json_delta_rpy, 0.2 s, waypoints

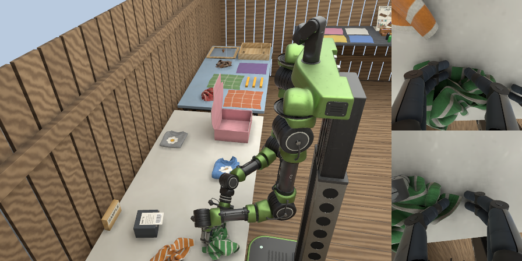R 348 149 17, 4 0 -100, -9 -100 -1, 28, tips 0 -23 145, 12 22 146, -12 22 146. L 407 252 17, 4 0 -100, -15 -99 0, 28, tips 0 23 145, 12 -22 146, -12 -22 146. Base. Camera 152 1161 1299, 24 -79 -56, -97 -24 -7

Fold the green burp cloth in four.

{"right": {"position": {"x": 0.0, "y": -1.0, "z": -3.4}, "rotation": {"roll": -0.3, "pitch": 0.2, "yaw": 0.0}, "grip": 0.14, "thumb": {"thumb_x": 0.0, "thumb_y": 8.0, "thumb_z": -2.0}, "index": {"index_x": 0.0, "index_y": -7.0, "index_z": -2.0}, "middle": {"middle_x": 0.0, "middle_y": -6.0, "middle_z": -1.0}}, "left": {"position": {"x": -0.2, "y": 0.1, "z": -4.3}, "grip": 0.10, "thumb": {"thumb_x": 0.0, "thumb_y": -11.0, "thumb_z": -4.0}, "index": {"index_x": 0.0, "index_y": 9.0, "index_z": -2.0}, "middle": {"middle_x": 0.0, "middle_y": 8.0, "middle_z": -2.0}}, "base": {"forward": 0.0, "left": -0.1, "turn_left": 0.0}}
